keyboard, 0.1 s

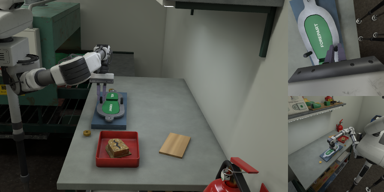R -176 539 1266, 1 95 -31, -100 -1 -4, 12. Base. Camera 607, 2 38 93, 100 -5 0

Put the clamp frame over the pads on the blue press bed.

> f2 x12
